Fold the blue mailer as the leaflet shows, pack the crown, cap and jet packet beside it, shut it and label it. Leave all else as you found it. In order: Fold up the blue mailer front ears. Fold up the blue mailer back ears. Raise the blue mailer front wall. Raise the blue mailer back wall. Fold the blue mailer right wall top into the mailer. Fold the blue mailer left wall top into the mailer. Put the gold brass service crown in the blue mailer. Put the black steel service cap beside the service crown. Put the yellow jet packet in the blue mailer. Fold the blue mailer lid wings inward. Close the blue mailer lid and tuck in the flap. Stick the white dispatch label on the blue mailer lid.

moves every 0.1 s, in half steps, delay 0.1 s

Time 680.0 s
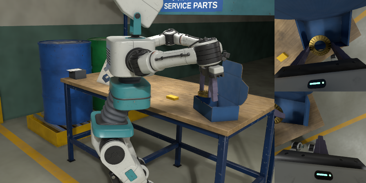C515 R595594569517599504523500403000e564528494 L603605628499600500523501403095e555530680

L540498454
hold
L502498504
hold
hold
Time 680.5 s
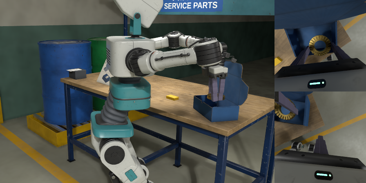C515 R595594569517599504523500403000e564528494 L609605620500600500523500403095e557531672

hold
L502532502
L502564502
L500580502
L500576502
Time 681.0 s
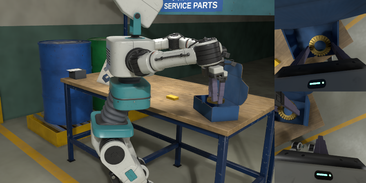C515 R595594569517599504523500403000e564528494 L610614620500600500523500403095e557538672

L500568500500502500500
L500556500e502528494
L500540500e502516494
L500522500500500500509
L500508500
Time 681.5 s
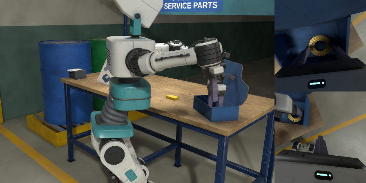C515 R595594569517599504523500403000e564528494 L610630620499600500522500402095e558545671

L500502500500500500513
hold
hold
hold
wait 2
L500458500
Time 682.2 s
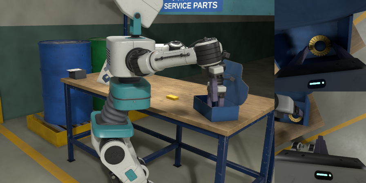C515 R595594569517599504523500403000e564528494 L610630620499600500522500402108e558545671

L500414500
L500396502
L496402504500498500505e491442511
L481412519500496500500
L462424536500492500513
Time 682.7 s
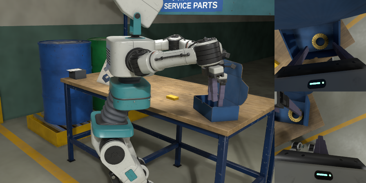C515 R595594569517599504523500403000e564528494 L609608621500600500523500403108e556531675

L445442553500486500500
L437458561500484502515
L433468568500484502500e456470584
L434472572500484502500e450472583
L436476577500486502500e446480581
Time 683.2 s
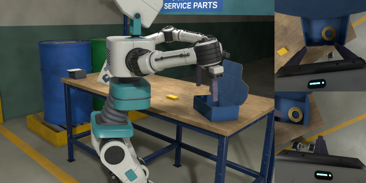C515 R595594569517599504523500403000e564528494 L594594636501600500535500406126e545522698

L440480581500486502500
L442484583500486504500
L444484585500486504500
L446486585500488502500
L446486585500488502500e423502562
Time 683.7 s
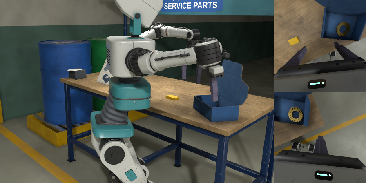C515 R595594569517599504523500403000e564528494 L578589658500600500547500412126e528522718

L446486587500486502500
L446486587502486502500
L446486585502488502500
L446484585502488502500
L446484585500486500500
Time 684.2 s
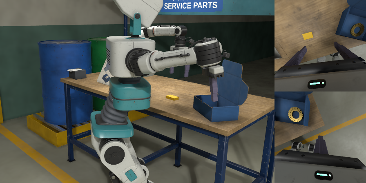C515 R595594569517599504523500403000e563528494 L563585682500600500557500418126e505526732

L450486579500488500500
L469492550502492502500
hold
hold
hold
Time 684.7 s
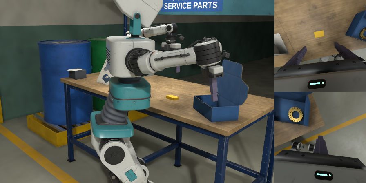C515 R595594569517599504523500403000e564528494 L555583695500600500563500422126e494530736

hold
B499500495
B500500486
B500500476
B500500466
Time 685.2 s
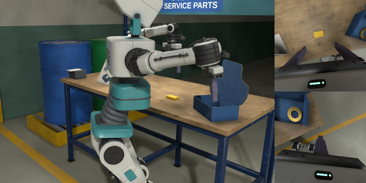C515 R594594566517598504520500402000e559528491 L557583693500600500561500421126e499530735

R500500498 B500500457
L502500498 B500500449
B500500442
B500500435
L500500500500502500500 B500500429
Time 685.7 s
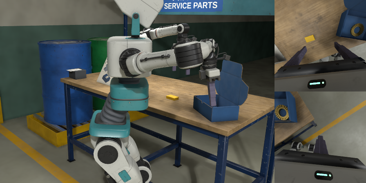C515 R586594546517599501502500400000e536528477 L574583677500600500545500411126e527530729

R500500498 B500500425
B500500422
B500500420
B500500420
B500500420
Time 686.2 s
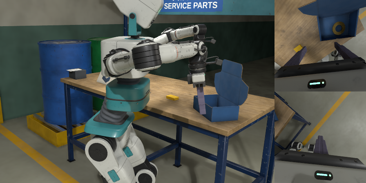C515 R565594517517598496473500404000e497528466 L592583647500600500517500401126e563530710

B500500422
B500500426
B500500431
B500500436
B500500442
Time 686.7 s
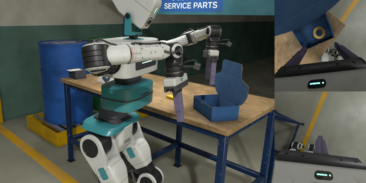C515 R539594497515598491447501415000e460528467 L601583614500600501489501401126e590530684

B500500449
R500500502 B500500458
L500500502 B500500468
R502500502 B500500477
B500500487
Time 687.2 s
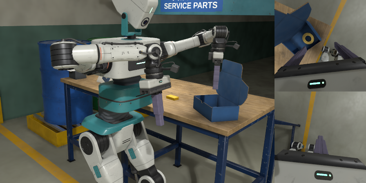C515 R522594489513598489434501425000e441528472 L602583595500600501473501404126e601530667

R502500500 L500500502
B497500500
B492500500
L498498500500498500500 B486500500
Le498492502 B482500500
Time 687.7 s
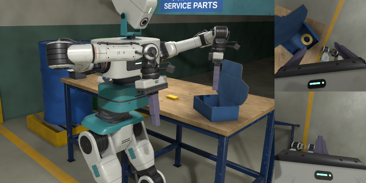C515 R519594490513599489433500426000e438528474 L600583594500600500471500404126e599530668

B477500500
B473500500
B469500500
B465500499
B460500499
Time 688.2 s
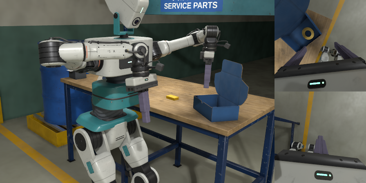C515 R509594500513599489433500426000e427528485 L590583604500600500472500404126e587529679

B456500500
B452500500
B449500500
B445500500
B442500500
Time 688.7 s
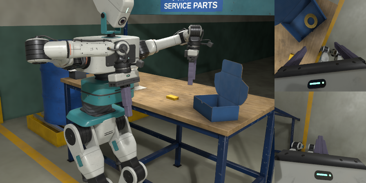C515 R490594518513599489433500426000e408528503 L571583622500600501472500404126e568529697

B439500499
B437500499
B435500500
B432500500
B430500499
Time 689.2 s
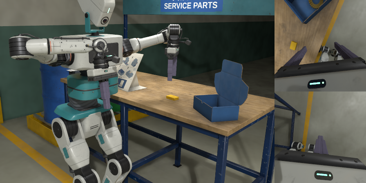C515 R465594541513599489433500426000e382528527 L546583645500600501472500404126e543529721

B428500499
L500500500 B427500500
B426500500
B426500500
B426500499
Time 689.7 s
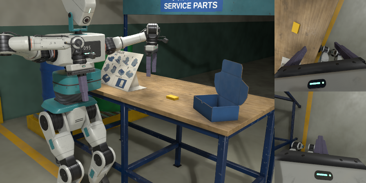C515 R436594569513599489433500426000e353528555 L517583672500600500472500404126e514529749

B425500499
B425500499
B426500500
B427500500
B428500500
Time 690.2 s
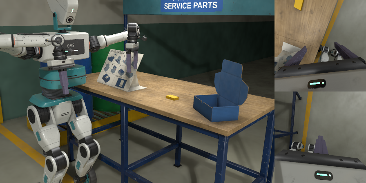C515 R406594597513598489432500426000e323528583 L487583700500600500471500404126e485529776

B429500499
B430500499
B433500500
B435500500
B438500500
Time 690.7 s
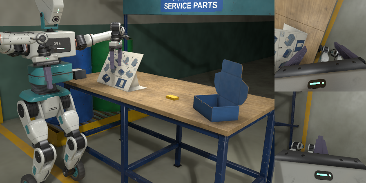C515 R378594623513598488432500426000e296528609 L460583726500600500471500404126e457529802

B441500500
B444500500
B447500499
B450500499
B454500500
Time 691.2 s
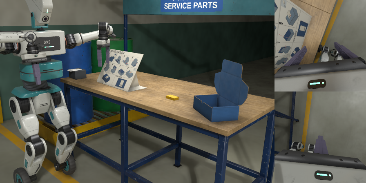C515 R356594644513598488432500427000e274528630 L438583748500600500471500404126e436529823

B458500500
B462500500
B466500500
B470500500
B475500500
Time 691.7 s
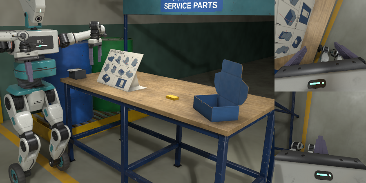C515 R340594659513598488432500427000e259528644 L422583762500600500471500404126e421529837

B480500500
B485500499
B489500499
B493500500
hold
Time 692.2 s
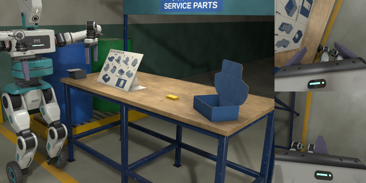C515 R333594665513598488432500427000e253528649 L416583768500600500471500404126e416529842

hold
hold
hold
hold
L496506544500496500500
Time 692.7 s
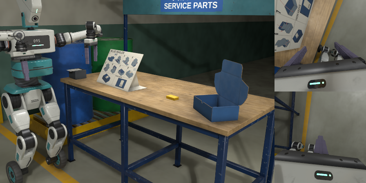C515 R333594665513599489432500427000e253528649 L415583769500600500471500404126e416529842

L495510588500492500500
L492512607498492500500
L491512605500492500500
L493512602502492500500
L493514604502492500500
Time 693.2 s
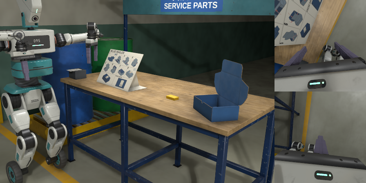C515 R333594665513599489432500427000e253528649 L414585792500600499477500403126e403544865

L495514602500492500500
L497514596500492500500e421544556
L499516598502492500500e413522553
L501518604504492500500e403508553
L505520604502492500500e400496545
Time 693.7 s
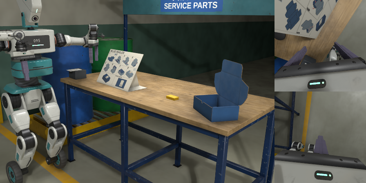C515 R333594665513599489432500427000e253528649 L413590819500600499485499401126e379555881

L509522602502492500500e402480537
L511522602502490500500e405464529
L511524602502490500500e409450523
L513524601500490500500e421440512
L513522601500492498500e432448506
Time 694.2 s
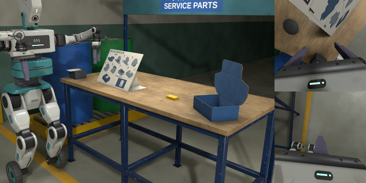C515 R333594665513599489432500427000e253528649 L415596847499600500493499400126e354545888

L519524599502492498500
L527528597502492498500
L541532588502492500500
L556536577502494500500
L573540560e554512497
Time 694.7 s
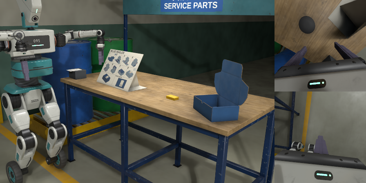C515 R333594665513598489432500427000e253528649 L423603873500600499501499400126e352541888

L583542548e570518492
L590542537
L590540533
L561526521
L526512505
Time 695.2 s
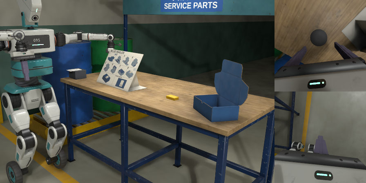C515 R333594665513599489432500427000e253527649 L445614885499600500501500400126e371544885

hold
hold
hold
hold
hold
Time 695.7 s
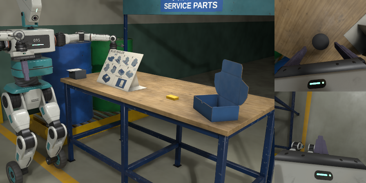C515 R333594665513599489432500427000e253527649 L446614885500600500501500400126e371544885

L502500498
hold
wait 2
L500530498
L500562498
L502572500
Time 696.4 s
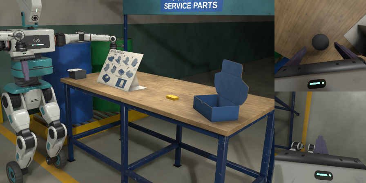C515 R333594665513599489432500427000e253527649 L447619885500600500501500400126e372545884

L500562500500500500494
L500542498
L500524500
L500512500
hold
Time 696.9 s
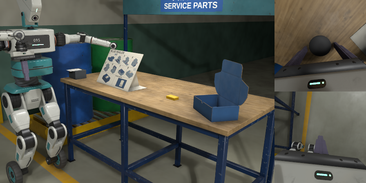C515 R333594665513599489432500427000e253527649 L447631885500600500501500400120e374546884

hold
L500500500500500500488
hold
L500500500500500500489
hold
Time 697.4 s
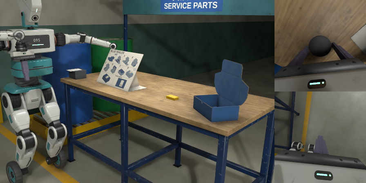C515 R333594665513599489432500427000e253527649 L447632885500600500501500400100e374546884

L500498500500500500490
L500498500500500500490
L500498500500500500490
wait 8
L500498502
hold
hold
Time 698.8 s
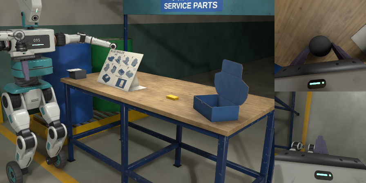C515 R333594665513599489432500427000e253527649 L447632885500600500501500400099e374546884

hold
L498460498e488502505
L492422498
L470410496
L445422491
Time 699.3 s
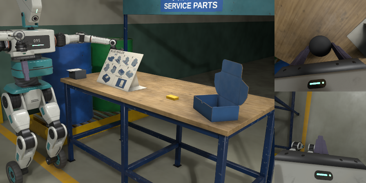C515 R333594665513599489432500427000e253528649 L444619884500600500501500400099e369545885

L423438486
L409448481
L404454473498500500500
L410456461e418498504
L427458438498504502500
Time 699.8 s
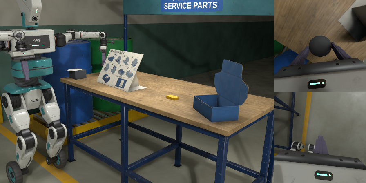C515 R333594665513599488432500427000e253528649 L421604878501600501501501400099e346542889

L446462419498506502500
L465468404498508502500
L482472395498508502500
L492474390498510502500e546498502
L494476388498510500500
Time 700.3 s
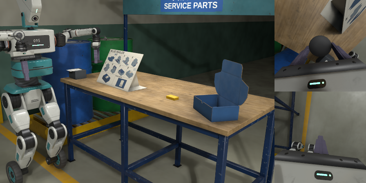C515 R333594665513599488432500427000e253528649 L412596853500600501494501400099e347539889

L494476388498510500500
L494478390498510502500
L496480390496510502500
L498484388496512500500e605504473
L500490388498514500500e616512462
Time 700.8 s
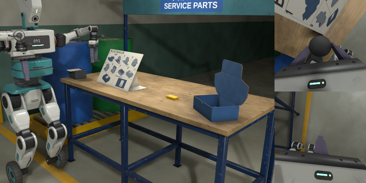C515 R333594665513598488432500427000e253528649 L411590824500600501484501401099e370538885

L504494388498514500500e621514448
L506498388498516500500
L506502390498518500500
L506506390498520500500
L508508389498520500500
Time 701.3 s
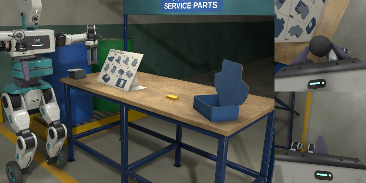C515 R333594665513598488432500427000e253528649 L412590794500600500469500405099e402544865

L504508390500518500500
L500506390498518500500e570524388
L494506392498518500500
L490506392498516500500e543504394
L482508393498514500500e533490396
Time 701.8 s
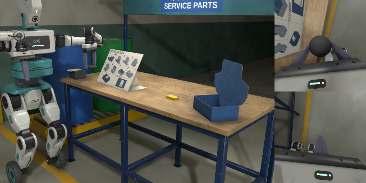C515 R333594665513598488432500427000e253528649 L412593764500600501454500411099e420550834

L476508393498514498500e525476399
L470508393498512498500e517474401
Re500494500 L465506396498512500500e507478400
L461506400498510500500e499486396
L459508400498510500500
